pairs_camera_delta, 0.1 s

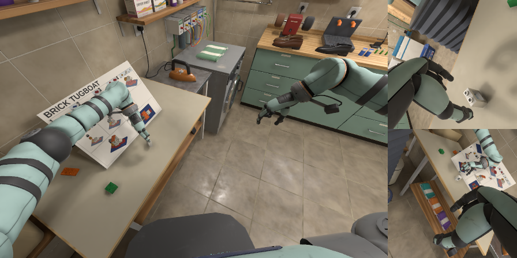R 256 -24 511, -1 65 76, -100 -6 4, 32, tips 12 9 104, 13 69 105, 5 37 62. L -219 29 659, 11 57 82, -63 -60 50, 39, tips 12 -4 105, 12 -74 105, 5 -37 62. Base. Camera 1501, 0 -64 -77

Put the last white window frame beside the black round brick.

R: position x=+0 y=+0 z=+0 grip=-1 thumb thumb_x=+0 thumb_y=-1 thumb_z=+0 index index_x=+0 index_y=-1 index_z=+0 middle middle_x=+0 middle_y=+0 middle_z=+0 | L: position x=+1 y=+8 z=+10 grip=-6 thumb thumb_x=+0 thumb_y=-5 thumb_z=+0 index index_x=+0 index_y=+5 index_z=+0 middle middle_x=+0 middle_y=+0 middle_z=+0 | base forward=+0 left=+0 turn_left=+0.0
